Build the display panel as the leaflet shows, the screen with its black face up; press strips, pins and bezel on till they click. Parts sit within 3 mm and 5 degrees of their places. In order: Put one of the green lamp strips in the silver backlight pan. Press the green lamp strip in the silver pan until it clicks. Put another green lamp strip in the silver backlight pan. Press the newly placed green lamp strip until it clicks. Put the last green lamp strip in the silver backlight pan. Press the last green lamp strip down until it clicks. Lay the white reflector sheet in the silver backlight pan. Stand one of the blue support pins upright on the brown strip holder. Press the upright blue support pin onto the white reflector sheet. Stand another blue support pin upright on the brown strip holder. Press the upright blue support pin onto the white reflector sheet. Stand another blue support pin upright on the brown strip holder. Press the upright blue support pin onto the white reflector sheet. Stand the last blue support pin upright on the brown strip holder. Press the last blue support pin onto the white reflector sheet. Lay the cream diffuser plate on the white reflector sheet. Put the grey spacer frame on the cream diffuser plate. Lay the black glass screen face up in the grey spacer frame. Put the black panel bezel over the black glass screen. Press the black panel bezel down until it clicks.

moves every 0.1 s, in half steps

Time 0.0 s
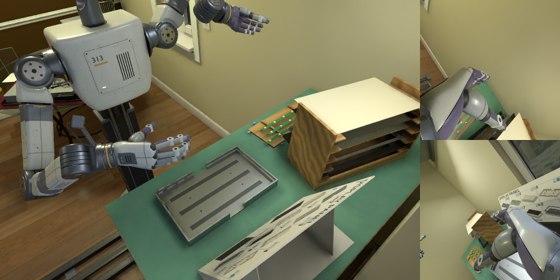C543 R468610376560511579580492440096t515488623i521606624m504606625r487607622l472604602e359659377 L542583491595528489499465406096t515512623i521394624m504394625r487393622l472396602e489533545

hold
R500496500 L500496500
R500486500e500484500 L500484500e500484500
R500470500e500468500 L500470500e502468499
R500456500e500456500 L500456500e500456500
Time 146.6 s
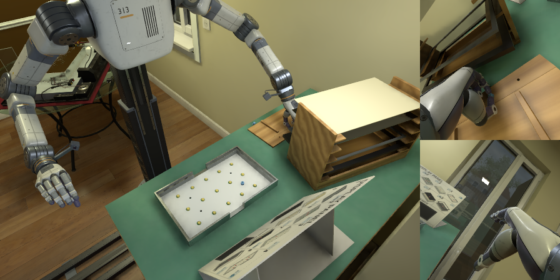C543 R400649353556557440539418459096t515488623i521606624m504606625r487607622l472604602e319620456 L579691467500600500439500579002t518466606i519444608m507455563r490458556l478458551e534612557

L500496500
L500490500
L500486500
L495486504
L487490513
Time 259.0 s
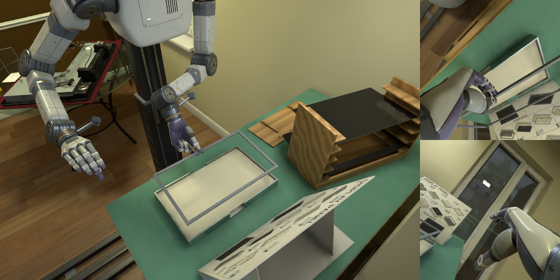C543 R418636367556557440539418458096t515488623i521606624m504606625r487607622l472604602e337606470 L481663412559519422511402485000t515461624i524448625m506447625r490457556l478458551e487634516

Li494523487
hold
hold
hold
L500506500503500500500
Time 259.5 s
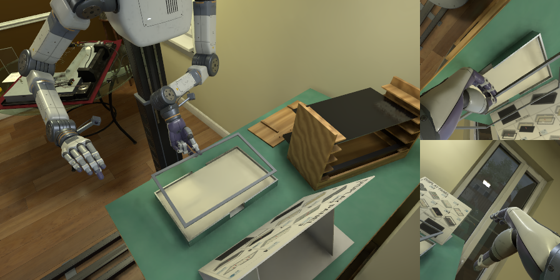C543 R418636367556557440539418459096t515488623i521606624m504606625r487607622l472604602e337606470 L481663411558520421512402484000t515461624i523448625m505448625r490457556l478458551e488633514

L500512500504500502500m499518489e511498488
L498520501507498502500e522494480
L500524500510498502500e526492474
L500524500510498502500e518494478
L500518500507500502500e515496483
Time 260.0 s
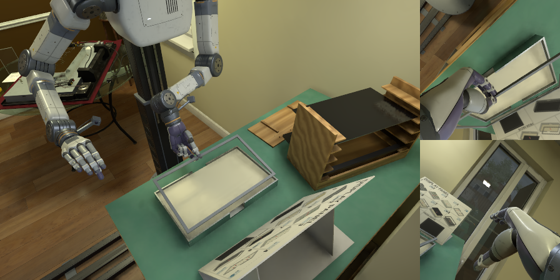C543 R418636367556557440539418459096t515488623i521606624m504606625r487607622l472604602e337606470 L481668411559526423514403478000t515461624i523448625m506448625r490457556l478458551e492632510

hold
hold
hold
L500502500e507498497
L500504500497500500500e513496494
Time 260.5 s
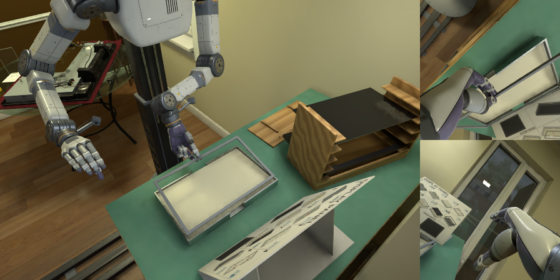C543 R418636367556557440539418459096t515488623i521606624m504606625r487607622l472604602e337606470 L480669411559527424514404476000t515461624i523448625m506448625r490457556l478458551e493632509

L500508500496500498500e516498495
L500512500493500498500e517498496
L500512500493502498500e517498496
L501512502494502499500e517496496
L501514502496500498500e515496496
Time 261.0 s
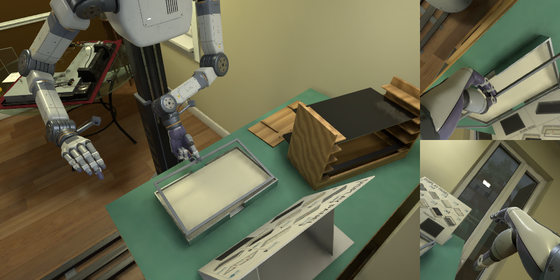C543 R418636367556557440539418459096t515488623i521606624m504606625r487607622l472604602e337606470 L480672411558523422513403481000t515461624i523448625m506448625r490457556l478458551e498631507

L502514499496500498500e514496492
L502514496e512496490
L503512495e514494489
L505512496504500505500e514492486
L503514497509500508500e515490483
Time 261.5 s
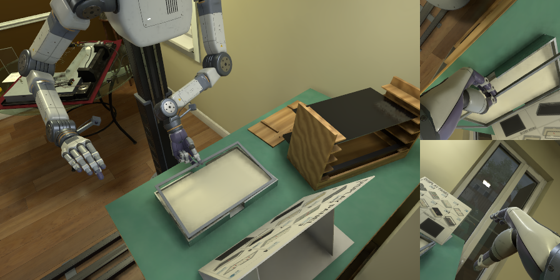C543 R418636367556557440539418459096t515488623i521606624m504606625r487607622l472604602e337606470 L481675410558523422513403482000t515461624i523448625m506448625r490457556l478458551e501629505

L502514499514500512500e517488479
L500514500517500512500e518486475
L498514501514500512500e518488478
L500510500511500507500e513490484
L500506500e508494491
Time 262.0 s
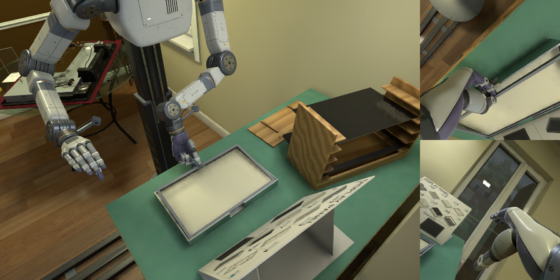C543 R418636367556557440539418459096t515488623i521606624m504606625r487607622l472604602e337606470 L481679410556536425521407471000t515461623i523447625m506447625r490457556l478458551e505627500

hold
L500500500501500502500
hold
hold
L502498499501500502500t503478491i498512495m499510495
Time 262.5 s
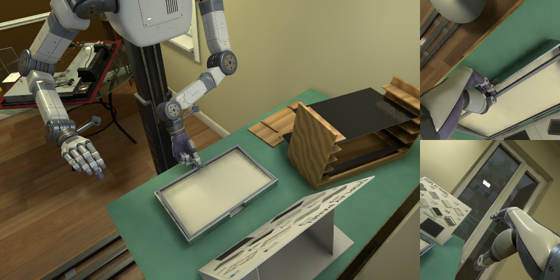C543 R418636367556557440539418459096t515488623i521606624m504606625r487607622l472604602e337606470 L481679410556537426522407470000t515461623i523447625m506447625r490457556l478458551e505626499

L502496496504500505500t500501500i500501500m500501500e511492488
L505492491508500507500t500502500i500498500m500498500e518486481
L508490488512500508500t500504500i499496500m500496500e520482477
L508492488514500512500t500509500i500489500m500489499r500501502l500501502e521478472
L504496492520502515500t500512500i500487499m500487499r500503503l500501504e523474468
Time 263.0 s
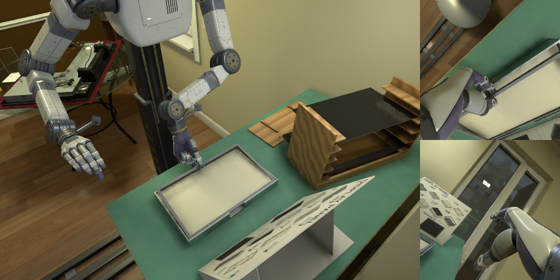C543 R418636367556557440539418459096t515488623i521606624m504606625r487607622l472604602e337606470 L482678409553546429528411463010t515466624i523442626m506441626r490457556l478459552e509623495

L502500496521500517500t500508501i500491500m500491500r500502506l500501503e524472466
L502500499521500517500t500503500i500497500m500497500r500501504l501502503e521472465
L500502500521500517500m500501500l501502503e518472468
L498504501523500515500t500499500r500500502l501501503e515474470
L495508507518500513500r500500502e511480478
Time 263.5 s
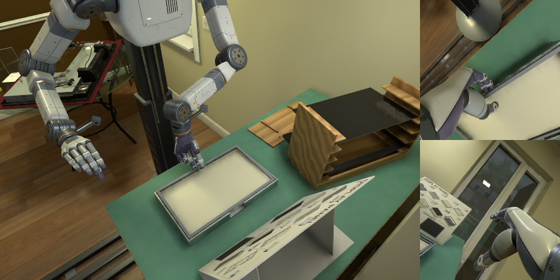C543 R418636367556557440539418459096t515488623i521606624m504606625r487607622l472604602e337606470 L482679409545565439539424447025t515473624i523433625m506433625r490460562l479461557e514616486

L495508509513500510500r500500502l500500502e507488487
L492508512r500500502e506494495
L490508513i501499500r500500502e506496498
L490504513r500500502
L495502509
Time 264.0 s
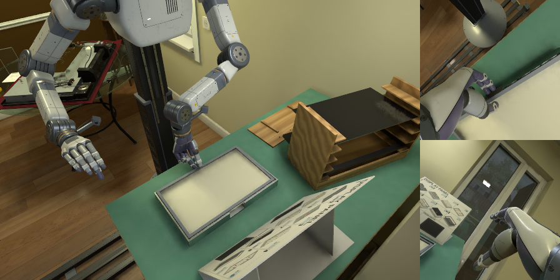C543 R418636367556557440539418459096t515488623i521606624m504606625r487607622l472604602e337606470 L480681412542571443542429443025t515473624i524434625m506434625r490460565l478461559e516614485

L497500505
hold
L500500500
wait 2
L498492504499500498500t500496500i499502500m500502500
L496482508497500497500t501482495i499508498m500508497r500500498l501499499
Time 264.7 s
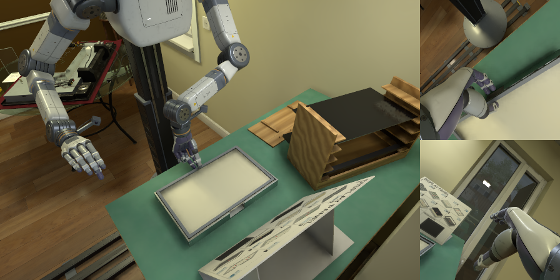C543 R418636367556557440539418459096t515488623i521606624m504606625r487607622l472604602e337606470 L479681413542570443542429443023t515472624i524434625m506434625r490460566l478461559e516614485

L503468520492500493500t500494498i499503499m500503499r500500499l500499500
L517458530487500490500t502481493i499510497m500509496r500500498l500499499
L547454542483500488500t500502501i500499501m500499501r500500501l500500501
L573458549482500487500t501491497i500505499m500505499r500500499l501500499
L588466552482500487500t499513505i501494502m500495503r500500502l500501501
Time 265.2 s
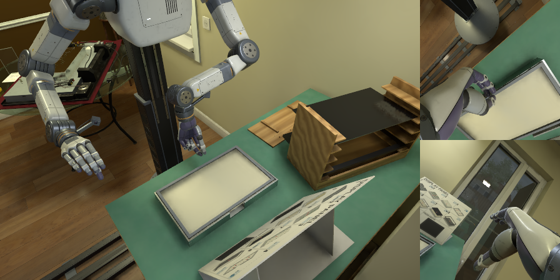C543 R418636367556557440539418459096t515488623i521606624m504606625r487607622l472604602e337606469 L487671421547560435535420452002t516458621i523441624m506441623r490460565l479461559e528614493

L591468553483502488500i501496501
L591472553488504492500l500500501
L594474553491506492500
L595478554492508493500
L594478553491508495500t500501500
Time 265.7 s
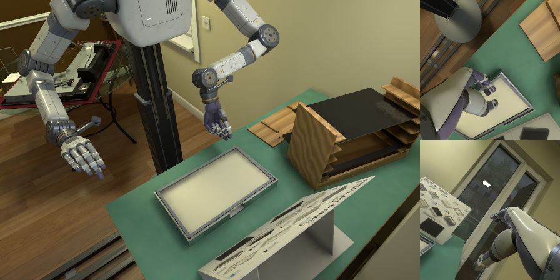C543 R418636367556557440539418459096t515488623i521606624m504606625r487607622l472604602e337606469 L511663434548548427527412460017t515469625i524437625m506437625r490460566l479461559e549607512

L594478553492508496500
L597478553492508496500
L594478553492510493500
L594478553492508493500
L594478553492508496500
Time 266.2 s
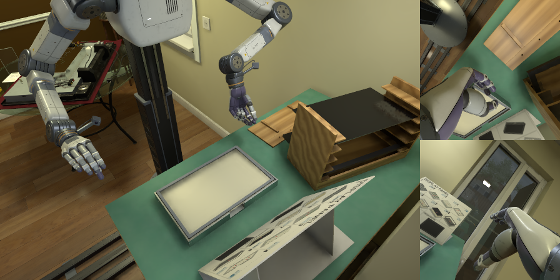C543 R418636367556557440539418459096t515488623i521606624m504606625r487607622l472604602e337606469 L535657447544541420520409465017t515469625i524437625m506437625r490460566l479461559e564594536

L597478553492508496500
L594478553491508495500
L595478554491508495500
L595476554492510496500
L595476554493510495500
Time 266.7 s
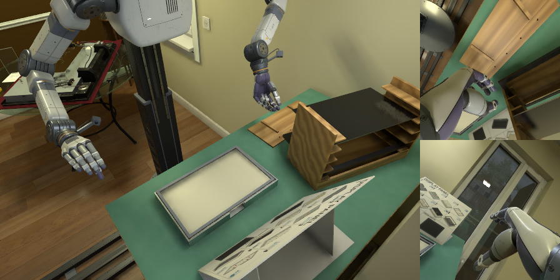C543 R418636367556557440539418459096t515488623i521606624m504606625r487607622l472604602e337606469 L559651461539533414515406471017t515469625i524437625m506437625r490460566l479461559e567576560

L594478553492508493500
L595480552491508495500
L600482545492506496500
L604488537492504496500
L602494521492502496500
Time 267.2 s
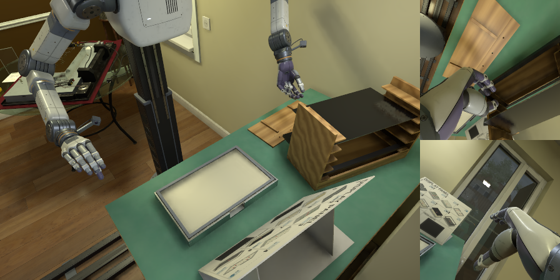C543 R418636367556557440539418459096t515488623i521606624m504606625r487607622l472604602e337606469 L584646472535525410509403477017t515469625i524437625m506437625r490460566l479461559e565563575

L596498505492502496500
L582500488
L564502477
L545500476
L532500482
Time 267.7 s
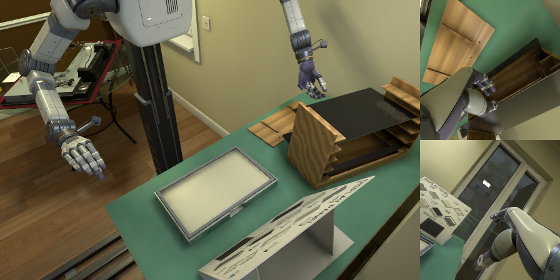C543 R418636367556557440539418459096t515488623i521606624m504606625r487607622l472604602e337606470 L603645470535521409508402480017t515469625i524437625m506437625r490460566l479461559e567563571

L515500490
hold
hold
L501500494
L503500487499500498500
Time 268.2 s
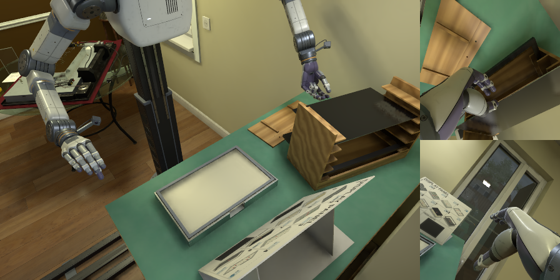C543 R418636367556557440539418459096t515488623i521606624m504606625r487607622l472604602e337606470 L605645468535521409507402480017t515469625i524437625m506437625r490460566l479461559e567563569

L507498479
L510500474
L511498473498498501500
L508500475
L508500478
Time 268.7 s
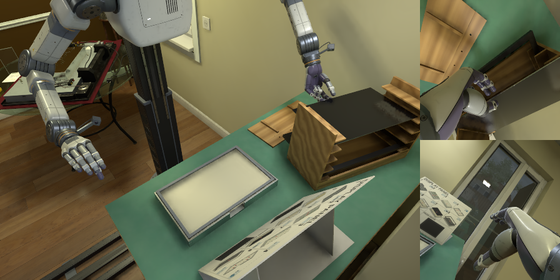C543 R418636367556557440539418459096t515488623i521606624m504606625r487607622l472604602e337606470 L607645462536520409508402481017t515469625i524437625m506437625r490460566l479461559e569565564

L508500478
L510500477
L510500477
L508500481
L506500488
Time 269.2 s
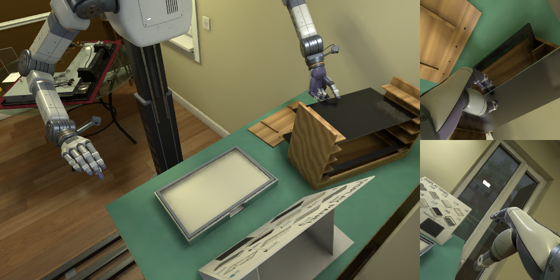C543 R418636367556557440539418459096t515488623i521606624m504606625r487607622l472604602e337606470 L610645456536520409508402481017t515469625i524437625m506437625r490460566l479461559e570566559

hold
hold
hold
Lt500494500i500504500m500505500
hold
Li500504500m500505500
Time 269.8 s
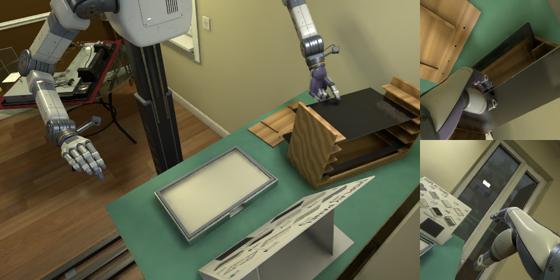C543 R418636367556557440539418459096t515488623i521606624m504606625r487607622l472604602e337606470 L610645456536520409508402481009t515464625i524440625m506441625r490460566l479461559e571566559

Lt500495500i500504500m500505500
Lt500495500i500504500m500505500
Lt500495500i500504500m500505500
Lt500496500i500504501m500500499
Lt500499499i500505500m500500499
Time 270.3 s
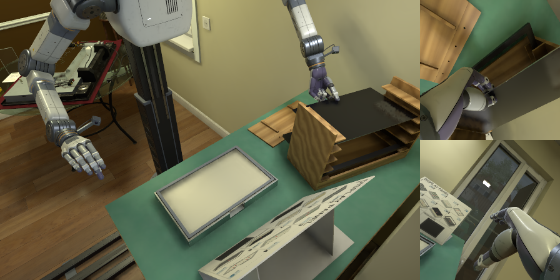C543 R418636367556557440539418459096t515488623i521606624m504606625r487607622l472604602e337606470 L610645456536520409508402481000t515460625i524445626m506444626r490460566l479461559e571566559

Lt501490496i499504498m500506497r500500499
Lt503474488i497511494m499515494r500500497l500500498
Lt505460477i495518490m498521489
Lt506458473i495520489m497522487r500500497l501500497
Lr500500497
